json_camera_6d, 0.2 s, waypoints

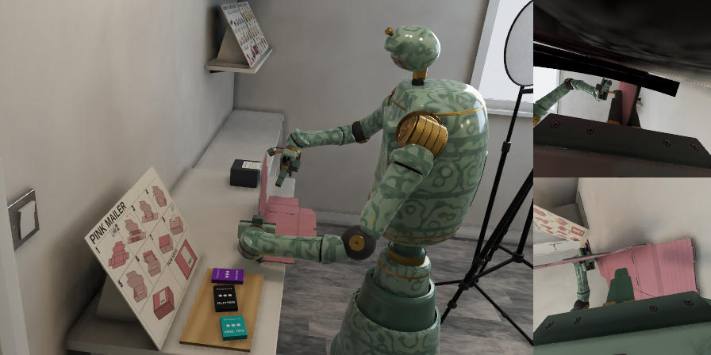R 46 20 1739, -36 79 -49, 0 53 85, 0. L -21 142 1521, 8 -20 98, -99 -9 7, 3. Base. Camera 1551, 7 -93 -37
{"right": {"position": [0.046, 0.020, 1.739], "rotation": [-0.932, -0.307, 0.195, 0.002, 0.532, 0.847], "gripper": 0.000}, "left": {"position": [-0.021, 0.142, 1.521], "rotation": [-0.072, 0.976, 0.206, -0.994, -0.087, 0.065], "gripper": 0.003}, "base": [0.000, 0.000, 0.000]}

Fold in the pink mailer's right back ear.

{"right": {"position": [-0.003, 0.021, 1.741], "rotation": [-0.932, -0.306, 0.192, 0.000, 0.533, 0.846], "gripper": 0.000}, "left": {"position": [-0.022, 0.147, 1.521], "rotation": [-0.079, 0.981, 0.176, -0.993, -0.093, 0.071], "gripper": 0.000}, "base": [0.000, 0.000, 0.000]}
